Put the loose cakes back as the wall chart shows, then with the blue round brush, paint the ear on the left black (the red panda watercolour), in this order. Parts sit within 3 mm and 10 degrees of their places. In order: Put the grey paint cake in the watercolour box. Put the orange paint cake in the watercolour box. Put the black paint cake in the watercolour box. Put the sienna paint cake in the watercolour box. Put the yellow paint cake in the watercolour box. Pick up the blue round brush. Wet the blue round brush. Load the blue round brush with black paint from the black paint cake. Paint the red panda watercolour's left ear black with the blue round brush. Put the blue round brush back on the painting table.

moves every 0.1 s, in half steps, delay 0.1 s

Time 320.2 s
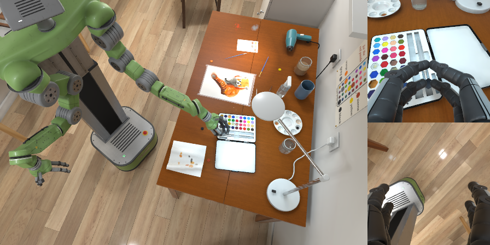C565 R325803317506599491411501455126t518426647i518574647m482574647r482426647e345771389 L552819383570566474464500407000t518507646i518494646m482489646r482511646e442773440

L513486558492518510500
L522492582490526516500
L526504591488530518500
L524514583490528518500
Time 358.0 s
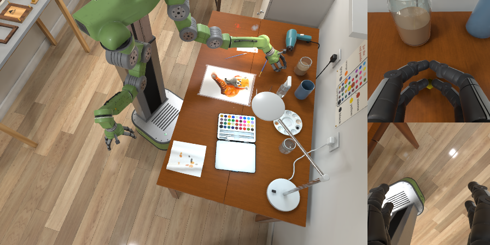C565 R407803364506599491411501455126t518426647i518574647m482574647r482426647e427771436 L654826500568569476467500406000t518507646i518494646m482493647r482513647e534770511

L434462425496508504500
L426472412496508504500
L424480410496508504500
L422486410496510506500
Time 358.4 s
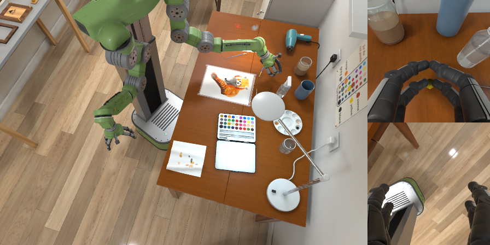C565 R407803364506599491411501455126t518426647i518574647m482574647r482426647e427772436 L638820482565571471462497408000t518507646i518494646m482493647r482513647e521774507

L422488410496510506500
L422492408496510506500
L422494408496510506500
L422496408496508506500
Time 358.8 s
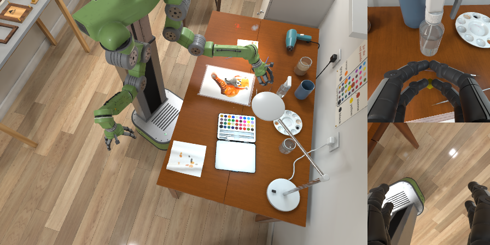C565 R407803364506599491411501455126t518426647i518574647m482574647r482426647e427772436 L621818462559572465456493410000t518507646i518494646m482493647r482513647e510776503

L422498408496510506500
L422498410496510506500
L422500410498510506500
L422500410498510506500
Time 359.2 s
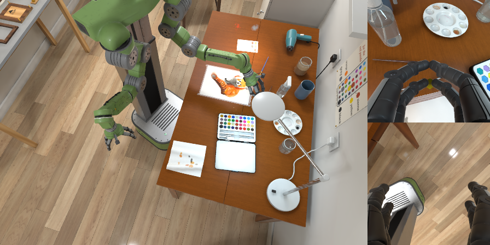C565 R407803364506599491411501455126t518426647i518574647m482574647r482426647e427772436 L604818441554574461451490414000t518507646i518494646m482493647r482513647e502776501

L422502410496508506500
L424504410496508506500
L424506410498510506500
L424510412498510506500
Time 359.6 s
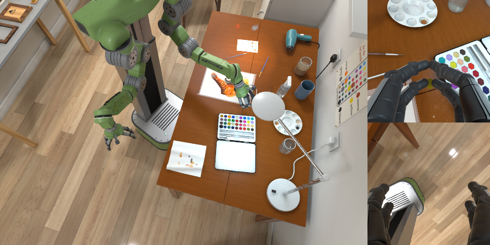C565 R407803364506599491411501455126t518426647i518574647m482574647r482426647e427772436 L588819421549576457446487417000t518507646i518494646m482493647r482513647e499775499

L426512414498508506500
L432514424498508506500
L442518435498508504500
L461520455
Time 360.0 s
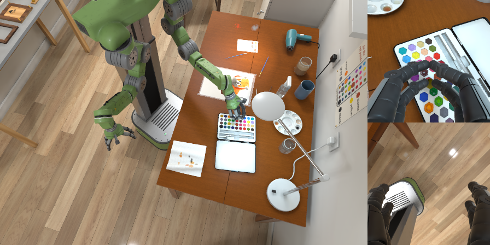C565 R407803364506599491411501455126t518426647i518574647m482574647r482426647e427772436 L573823404543577454442484420000t518507646i518494646m482493647r482513647e499775494

L475522475498502502500
L488514490
hold
hold
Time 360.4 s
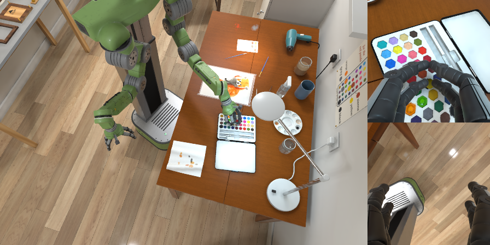C565 R407803364506599491411501455126t518426647i518574647m482574647r482426647e427772436 L570826400542577453442483420000t518507646i518494646m482493647r482513647e499776492

L500498502
hold
L500500504500502502500
hold
L500500504
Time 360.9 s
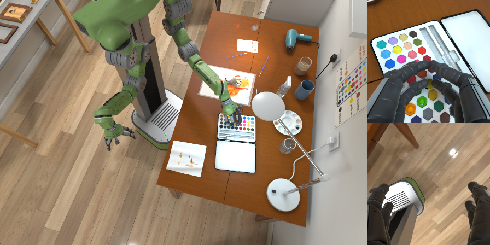C565 R407803364506599491411501455126t518426647i518574647m482574647r482426647e427772436 L570826400541578452441483421000t518507646i518494646m482493647r482513647e499776492

L498502504
L500502504498500500500
hold
L500500504
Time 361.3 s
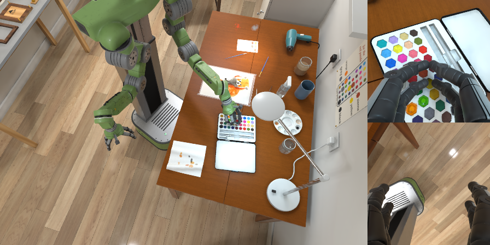C565 R407803364506599491411501455126t518426647i518574647m482574647r482426647e427772436 L570827400541577452441482421000t518507646i518494646m482493647r482513647e499776493

L502500506
L502498504502500500500
L500498502504500498500
L498500500506500494500
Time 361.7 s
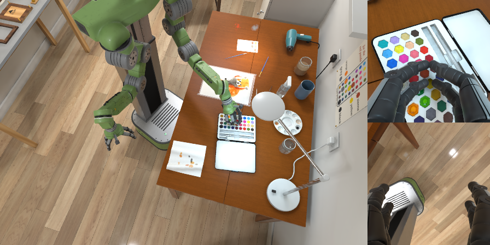C565 R407803364506599491411501455126t518426647i518574647m482574647r482426647e427772436 L571827401541578453441483421000t518507646i518494646m482493647r482513647e499776493

L496500498508500492500
L496500498510500494500
L496500498508500494500
hold
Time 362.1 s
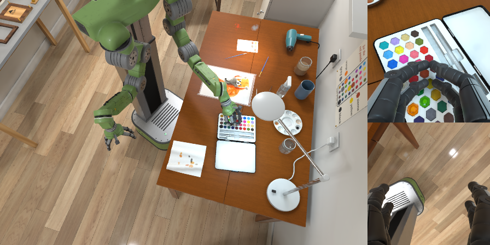C565 R407803364506599491411501455126t518426647i518574647m482574647r482426647e427772436 L570827400545578457441491420000t518507646i518494646m482493647r482514647e499776491

hold
hold
L498498500506498496500t500499499i500502499m500504498r500495498
L496498498510498494500t500503500i500497500m500499499r500499499
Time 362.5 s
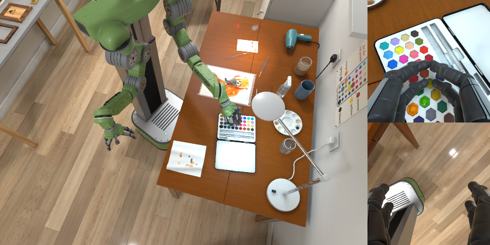C565 R407803364506599491411501455126t518426647i518574647m482574647r482426647e427772436 L570827400547579460441494420000t518507646i518494646m482493647r482513647e499775490

L496498498508498496500t500509501i500491501m500492500r500503500
L498492502t500510501i500489501m500490500r500505500
L500474504m500491500
L500456504
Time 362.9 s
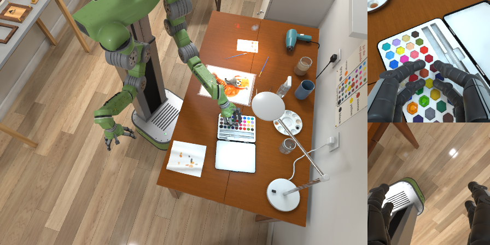C565 R407803364506599491411501455126t518426647i518574647m482574647r482426647e427772436 L570825400549579463441498419017t518517647i518484647m482484647r482517647e499775489

L502446502
L502450502
L500468502
hold
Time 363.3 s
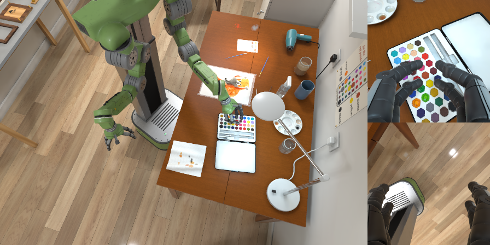C565 R407803364506599491411501455126t518426647i518574647m482574647r482426647e427772436 L570815400549579463441498419019t518518647i518482647m482482646r482518647e499772489

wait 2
Lt500503501i500497501m500497501r500503501
Lt500516504i500484504m500484504r500516504
Lt500535504i500464504m500464504r500536504
Lt500545501i500454500m500455501r500548500
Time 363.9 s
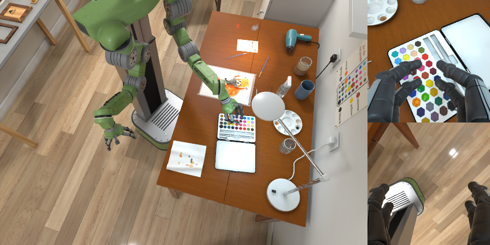C565 R407803364506599491411501455126t518426647i518574647m482574647r482426647e427772436 L570815400549579463441498419038t518528650i518473650m482473649r482527649e499772489

Lt500537497i500459496m500459496r500541496
Lt500522495r500524495
Lt500511496
hold
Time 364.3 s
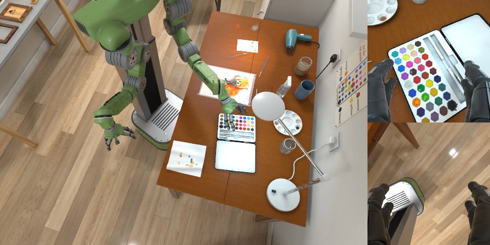C565 R407803364506599491411501455126t518426647i518574647m482574647r482426647e427772436 L570815400549579463441498419126t518571648i518428648m482428647r482572648e499772489

Lt500503499
Lt500499500
L510494516506506498500t500488501i500505500m500506500r500495500
L531488539520518494500t500487501i500511500m500511500r500489500e508500504
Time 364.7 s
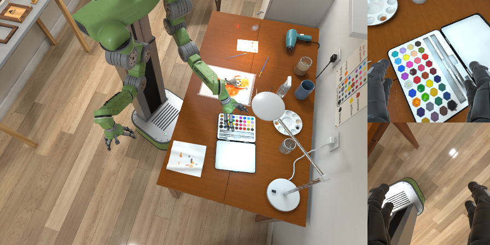C565 R407803364506599491411501455126t518426647i518574647m482574647r482426647e427772436 L570815400549579463441499419126t518574646i518426647m482426647r482574647e499772489

L550484565532530491500t500489500m500511500r500489500e516496506
L560486585542538491500t500493499i500509499m500511499r500490499e520492508
L562490601548544491500t500495499i500510499m500511499r500490499e520492510
L559494609548548495500t500496500i500510500m500511500r500489500
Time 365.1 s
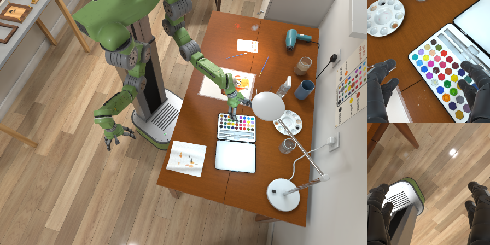C565 R407803364506599491411501455126t518426647i518574647m482574647r482426647e427772436 L581813416546584473424522439103t518559647i518440647m482441647r482559647e503771491

L551496613546552499500t500495500i500511500m500512500r500488500
L545496615544552501500t500493500i500512499m500513496r500488497
L537498619542552503500t500492500i500511496m500512493r500488494
L531500621538554507500t500492500i500512490m500512486r500487487
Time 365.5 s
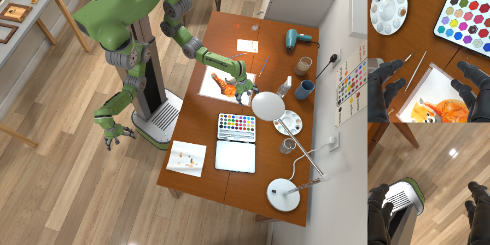C565 R407803364506599491411501455126t518426647i518574647m482574647r482426647e427772436 L592812441539591486408536483082t518552647i518454646m482457644r482544645e507770496

L523502622534554509500t500492498i500513485m500512488r500488487
L515502622532552509500t500492494i500511488m500511491r500489490
L507502624528554511500t500491491i500510494m500510497r500490496
L501504624524554513500t500490488i500510498m500510499r500491499
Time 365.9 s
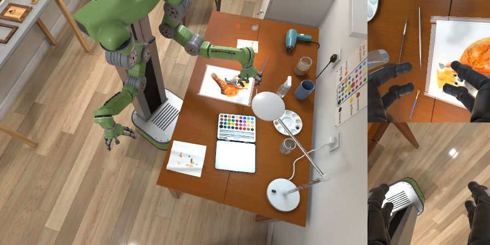C565 R407803364506599491411501455126t518426647i518574647m482574647r482426647e427772436 L596813468529596495409529529056t518541643i518470632m482472631r482529631e508769501

L497506624520552516500t500489490i500511500m500511500r500488500
L491508624518550516500t500491493i500506499m500505500r500495500
L485508624514550516500t500492497i500506500m500505500r500495500
L481510622512550516500t500493499i500505500r500497500
